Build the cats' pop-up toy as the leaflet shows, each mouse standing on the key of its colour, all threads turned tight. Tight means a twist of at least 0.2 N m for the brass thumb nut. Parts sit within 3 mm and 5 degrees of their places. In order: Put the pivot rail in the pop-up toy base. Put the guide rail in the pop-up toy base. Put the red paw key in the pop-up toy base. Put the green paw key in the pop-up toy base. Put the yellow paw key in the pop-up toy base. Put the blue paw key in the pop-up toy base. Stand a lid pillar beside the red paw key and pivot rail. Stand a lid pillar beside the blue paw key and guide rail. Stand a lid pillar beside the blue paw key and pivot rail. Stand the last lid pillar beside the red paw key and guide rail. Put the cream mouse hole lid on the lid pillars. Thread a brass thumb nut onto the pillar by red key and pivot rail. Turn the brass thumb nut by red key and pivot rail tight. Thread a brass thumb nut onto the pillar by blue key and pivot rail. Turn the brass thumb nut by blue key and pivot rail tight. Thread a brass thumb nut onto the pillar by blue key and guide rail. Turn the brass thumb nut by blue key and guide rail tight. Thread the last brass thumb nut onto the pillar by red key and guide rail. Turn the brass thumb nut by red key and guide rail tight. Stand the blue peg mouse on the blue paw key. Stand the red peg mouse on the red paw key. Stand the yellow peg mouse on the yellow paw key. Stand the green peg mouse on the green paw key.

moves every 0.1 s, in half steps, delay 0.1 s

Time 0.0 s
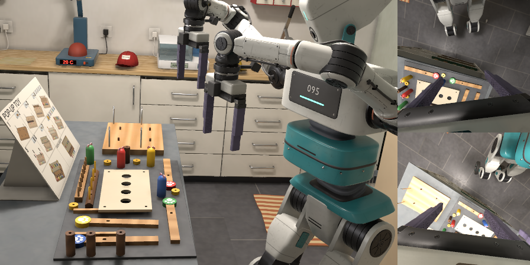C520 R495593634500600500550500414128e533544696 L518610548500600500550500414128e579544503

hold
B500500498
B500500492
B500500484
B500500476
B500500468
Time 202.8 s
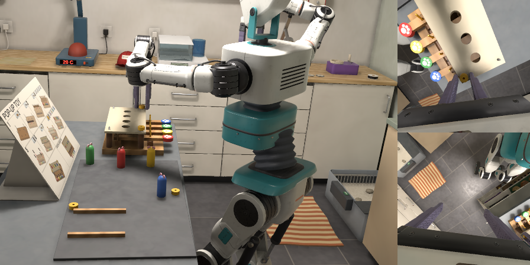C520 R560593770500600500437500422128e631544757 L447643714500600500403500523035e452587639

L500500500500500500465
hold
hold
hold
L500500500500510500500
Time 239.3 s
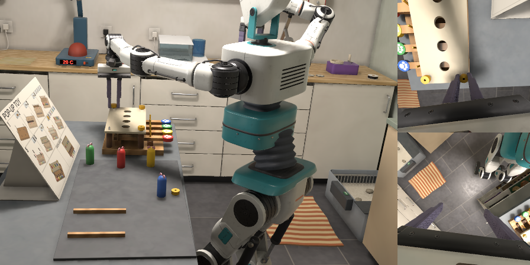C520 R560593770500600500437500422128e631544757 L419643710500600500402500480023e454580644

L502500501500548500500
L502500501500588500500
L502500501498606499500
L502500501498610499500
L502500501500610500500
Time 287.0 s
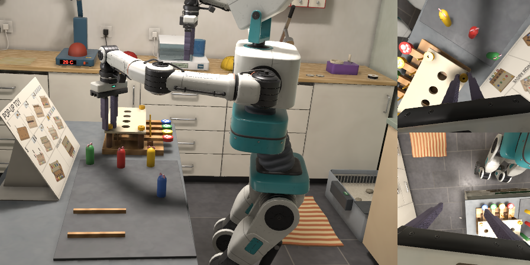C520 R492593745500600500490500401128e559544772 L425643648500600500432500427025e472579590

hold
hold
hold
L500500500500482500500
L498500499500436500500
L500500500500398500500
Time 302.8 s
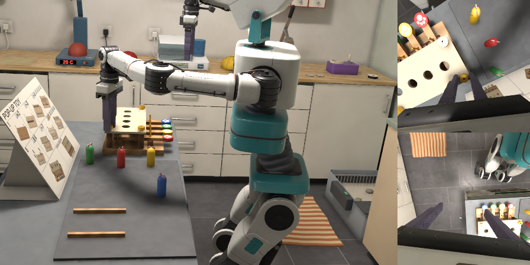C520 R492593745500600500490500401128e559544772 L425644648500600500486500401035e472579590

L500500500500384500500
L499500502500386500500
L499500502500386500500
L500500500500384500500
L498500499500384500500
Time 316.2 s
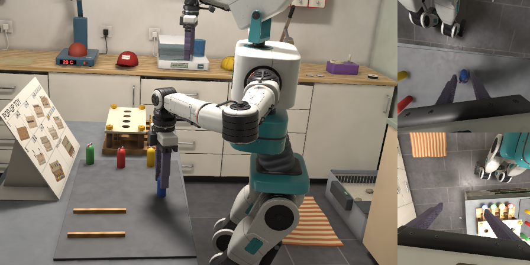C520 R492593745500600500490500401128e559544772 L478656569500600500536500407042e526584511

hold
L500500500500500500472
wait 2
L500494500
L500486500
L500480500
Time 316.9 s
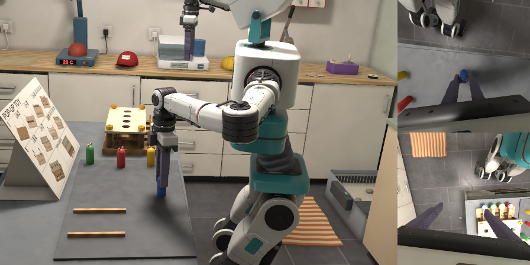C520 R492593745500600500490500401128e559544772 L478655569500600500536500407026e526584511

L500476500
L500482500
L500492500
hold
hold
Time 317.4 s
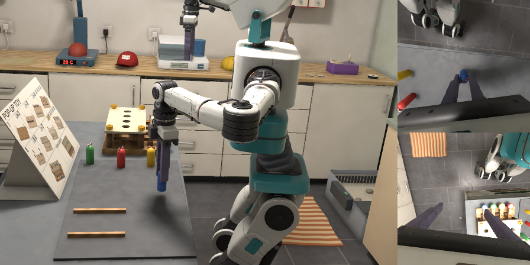C520 R492593745500600500490500401128e559544772 L478651569500600500536500407026e526583510

hold
B500500496
B500500484
B500500468
R502500501 B500500453
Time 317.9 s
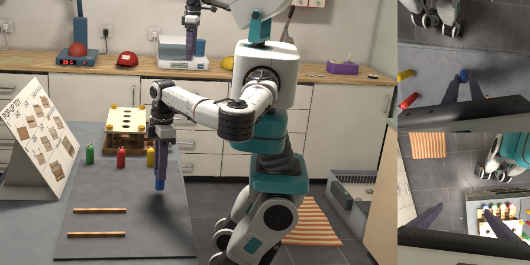C520 R495593747500600500486500401128e562544773 L476651571500600500532500405026e524583511

R503500502 L500500503 B500500442
L499500502499502502500 B500500436
B500500435
L500500500500500500500 B500500438
B500500446
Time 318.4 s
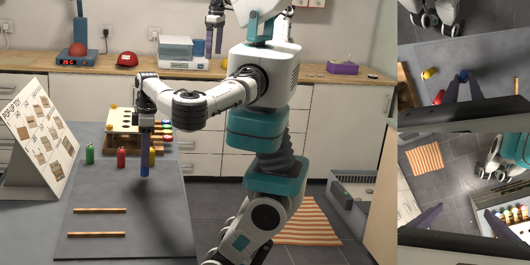C520 R522593761500600500464500407128e590545771 L462651595500600500509500400026e496583524

B500500459
L501500498 B500500475
R498500499 B500500490
R496500499 L500500497
hold
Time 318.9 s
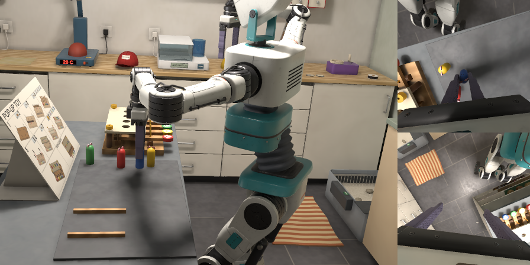C520 R535593766500600500454500411128e608545767 L457651607500600500498500400026e480583535

R500500500
hold
hold
hold
L497490510
L493478525500502500500
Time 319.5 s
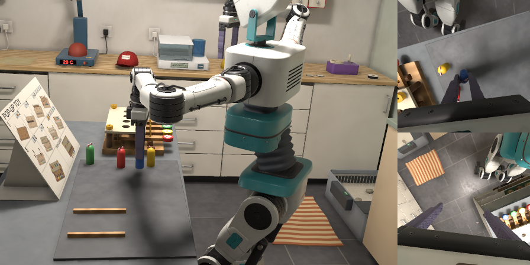C520 R534593765500600500454500411128e607544767 L457651606500600500498500400026e481583535

L488464549
L483450571500504500500
L478440587500504500500
L475434597500504500500
L475432602500506500500
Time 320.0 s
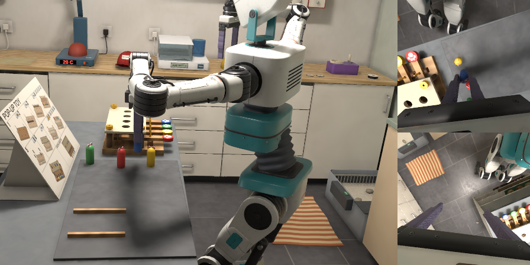C520 R534593765500600500454500411128e607544767 L454639622500600500496500400026e468582549

L476436603502506501500e450466601
L474452606502506501500e459472605
L472470612502506501500e467482611
L471490616502506501500e476486616
L471502619502506501500
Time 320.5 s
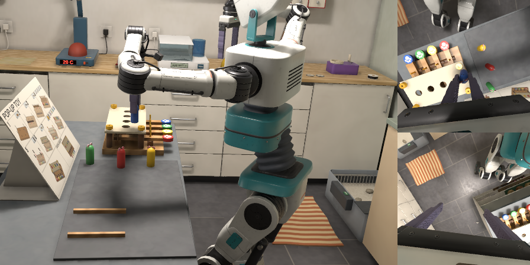C520 R534593765500600500454500411128e607544767 L447625651501600499490499400026e454575579

L470508621503506502500
L468510620502506504500
L468512620500506503500
L469514615503506502500
L472518602503506502500
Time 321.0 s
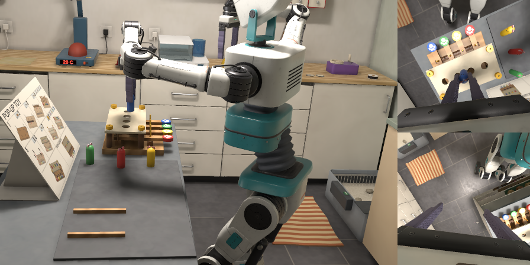C520 R534593765500600500454500411128e607544767 L439626684501600499485499401026e454573613

L475522584502506504500
L482524557
L488524531
L491516511
hold
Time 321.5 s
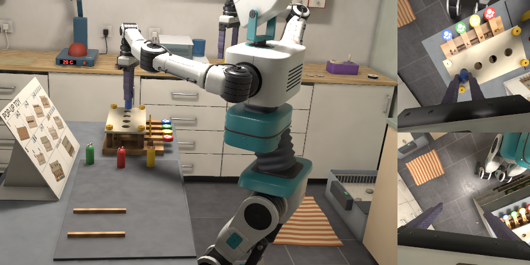C520 R534593766500600500454500411128e607544767 L434631704500600499481499402026e464574636

hold
hold
hold
L501502498
L501506496
L499510494
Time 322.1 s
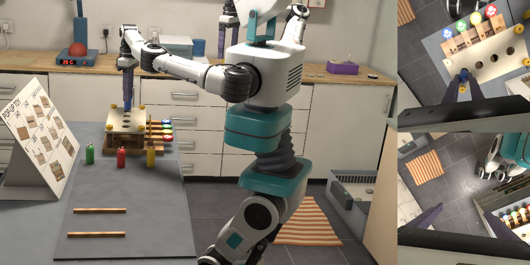C520 R534593766500600500454500411128e607544767 L434632704500600500481500402026e463574636

L498510496
L500510500
L500512500
L500512500
L500510500
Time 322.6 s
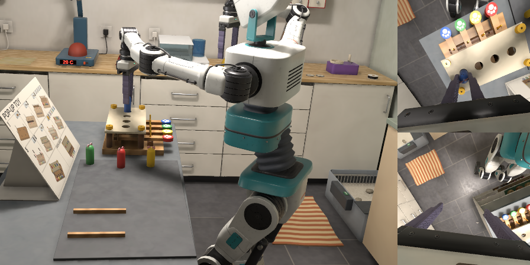C520 R534593766500600500454500411128e607544767 L434635703500600500481500402026e463576635

L500510500
L500510500
L500510500
L500510500
L500510500
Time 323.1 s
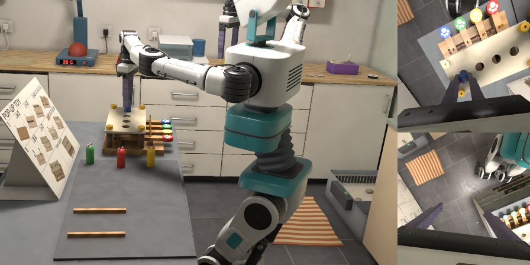C520 R534593765500600500454500411128e607544767 L434638703500600500481500402026e462577634

L500510500
L500510500
L500512500
L500512500
L500510500
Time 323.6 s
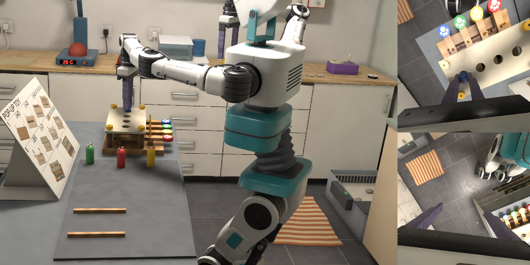C520 R534593765500600500454500411128e607544767 L434641703500600500481500402026e462579634

L500508500
L500510500
L500510500
hold
hold
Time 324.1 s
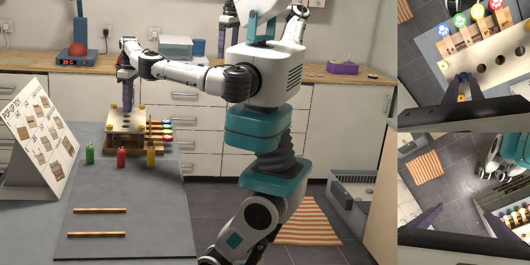C520 R534593765500600500454500411128e607544767 L434643703500600500481500402026e462580634

L500504500500500500515
hold
hold
hold
L500496500
L500482500
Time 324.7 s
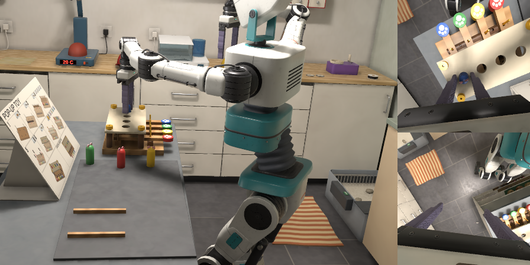C520 R534593765500600500454500411128e607544767 L434644703500600500481500402041e462581634

L501464498
L501442493500496500500
L502434481501488498500
L505452461501476498500
L503478437498462499500
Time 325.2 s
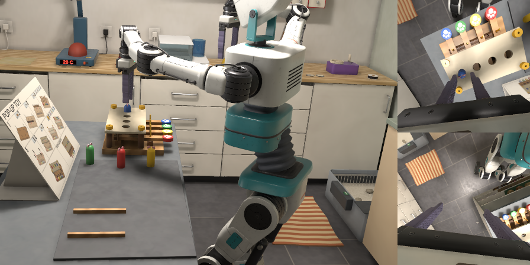C520 R534593766500600500454500411128e607544767 L434631700500600501488501401041e461575632

L506494411498446499500
L509504391498434499500
L510512379501428498500
L511514377500424497500
L510516376500424497500
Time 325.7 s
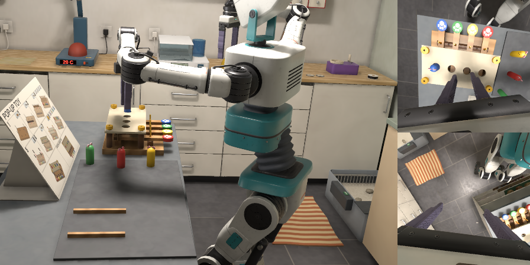C520 R534593765500600500454500411128e607544767 L436631673499600501544501410041e452576603

L510516376498424499500
L511516375497424498500
L513520376498424496500
L510524379500424497500
L508526385498430499500
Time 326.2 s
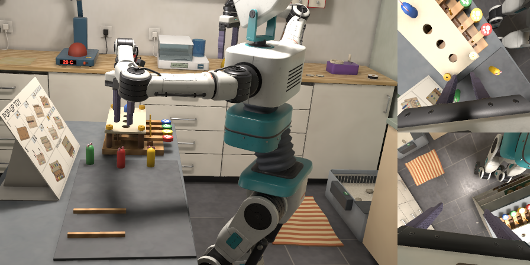C520 R534593766500600500454500411128e607544767 L439636639499600501593501463041e456580570

L507524399498440499500
L507520419500452497500
L505514448498466499500
L503508470498480499500
hold
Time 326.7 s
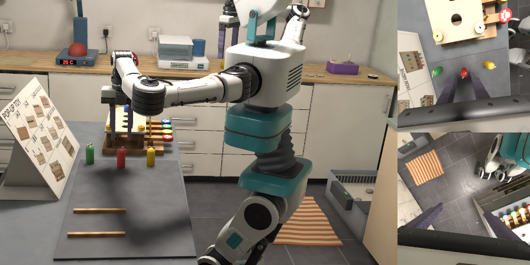C520 R534593765500600500454500411128e607544767 L440641617500600500600500509041e468582548

L500500497
L500500500
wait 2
L500514500
L500532500
L501552498
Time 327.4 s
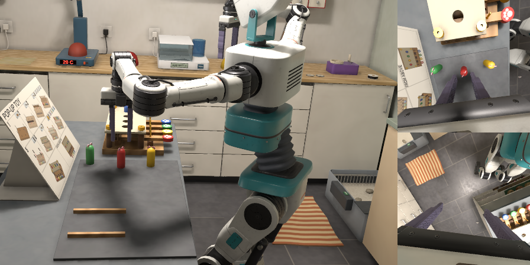C520 R534593766500600500454500411128e607544767 L440642616500600500599500510041e469583547

L501564498e502508497
L500552500
L499532502
L500516500
hold
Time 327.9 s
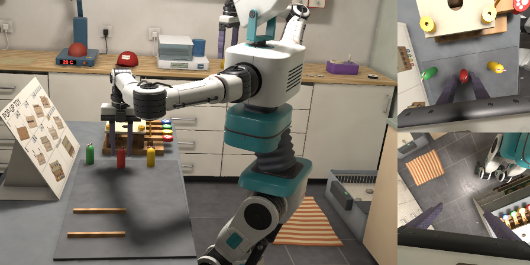C520 R534593766500600500454500411128e607544767 L441655616500600500600500510041e469585547

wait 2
L500500500500500500460
L500500500500500500460
L500500500500500500460
hold
L500500500500500500461
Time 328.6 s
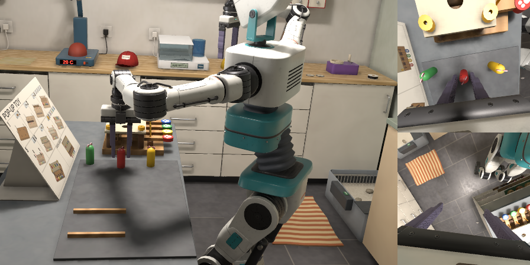C520 R534593765500600500454500411128e607544767 L440656616500600500599500510028e469585546

hold
L500492500500502500500
L500480503500506500500
L499464512500518500500
L499450524500536500500
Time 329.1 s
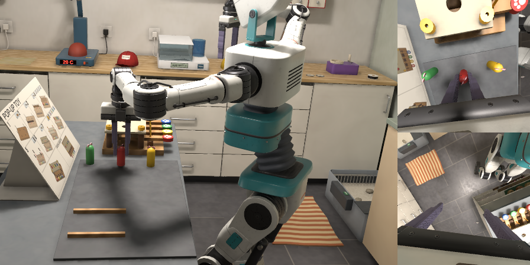C520 R534593765500600500454500411128e607544767 L441653616500600500600500506026e469585546

L499444537500558500500
L498444549500580500500
L497446556498592499500
L495444559500596500500
L496446560500598500500e470478558
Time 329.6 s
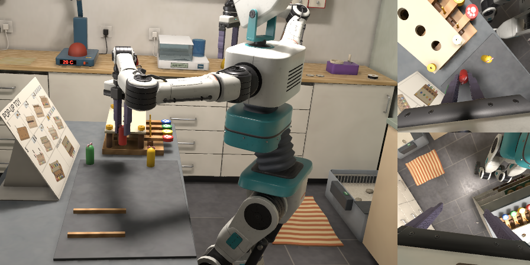C520 R534593765500600500454500411128e607544767 L440638629501600500581499441026e463582556

L498452559500598500500e474476556
L496466560500598500500e478480554
L496482560502598501500e481490554
L496494560502598501500
L496500560500598500500
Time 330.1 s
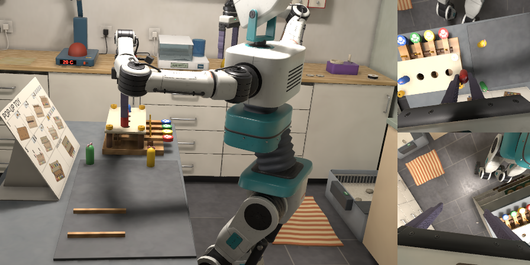C520 R534593766500600500454500411128e607545767 L439628645500600500500500400026e456577572

L498504554500590500500
L497510546502576501500
L497516533502558501500
L500520520500536500500
L500518510502516501500
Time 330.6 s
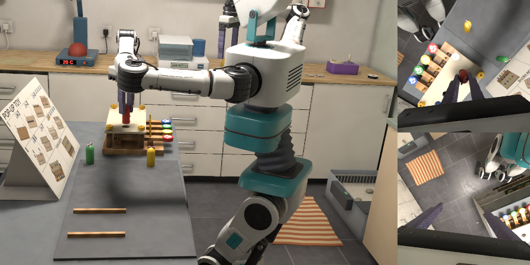C520 R534593765500600500454500411128e607544767 L438631658500600500435500424026e453578585

hold
hold
L500500500500500500500
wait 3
L500502500
L499506502
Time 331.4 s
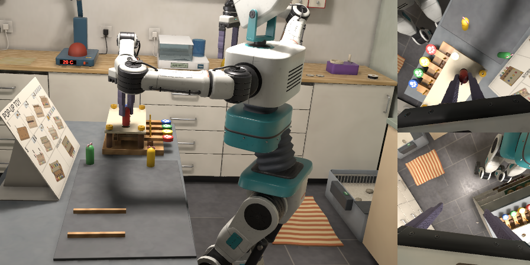C520 R534593765500600500454500411128e607545767 L438632658500600500431500427026e453579586

L499510502
L500510500
L500510500
L500510500
L500510500
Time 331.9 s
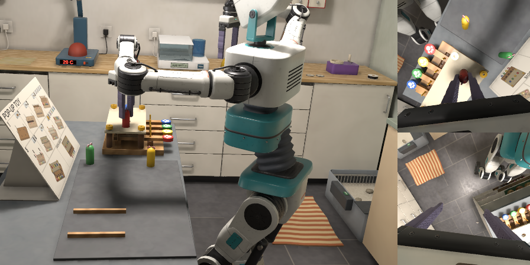C520 R534593765500600500454500411128e607545767 L438635659500600500431500427026e453580586

L498510499
L498510499
L500510500
L500510500
L500510500
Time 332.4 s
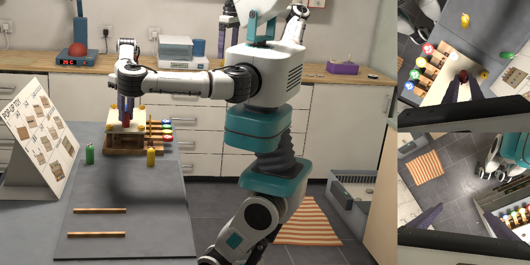C520 R534593765500600500454500411128e607545767 L438638659500600500431500427026e453581585

L500510500
L500510500
L500510500
L500510500
L500510500
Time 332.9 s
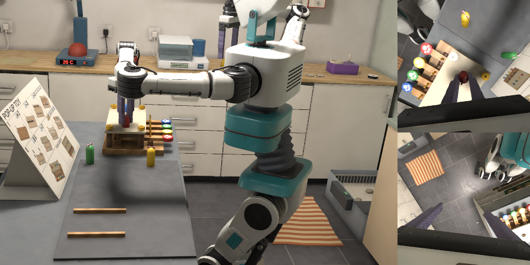C520 R534593765500600500454500411128e607545767 L438641659500600500431500427026e453583585

L500510500
L500512500
L500512500
hold
L500504500
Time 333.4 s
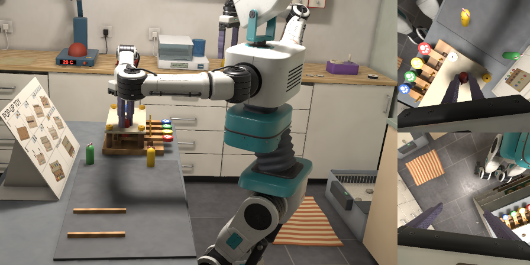C520 R534593765500600500454500411128e607545767 L438643659500600500431500427026e453584585

hold
hold
L500500500
hold
hold
hold
L500500500500500500515
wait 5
L500496500
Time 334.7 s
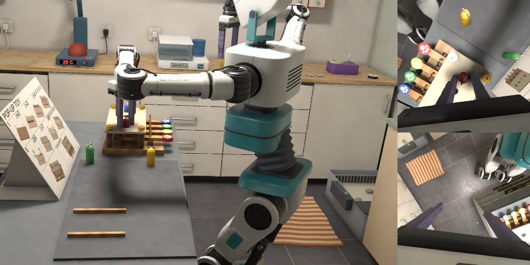C520 R534593765500600500454500411128e607545767 L438644659500600500431500427041e453584585

L500486500
L501468498
L502446497500496500500
L507438491498488499500
L517450478498476499500
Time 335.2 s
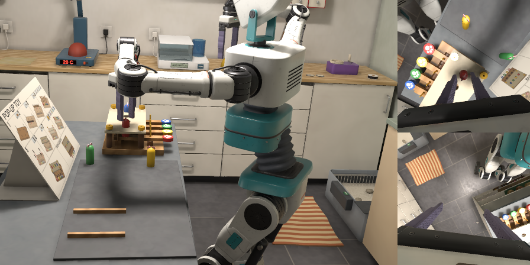C520 R534593765500600500454500411128e607545767 L439635658500600500433500425041e453581585

L528472464500462500500
L538494448500444500500
L549510434500430500500
L556526424498418499500
L560534420500412497500
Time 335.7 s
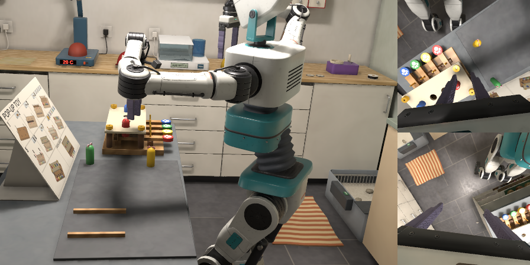C520 R534593766500600500454500411128e607545767 L449631644499600500478500403041e455579573

L560534420501414498500
L556532427500420497500e543504422
L546526440500434497500
L534520456498450499500
L522514472498468499500
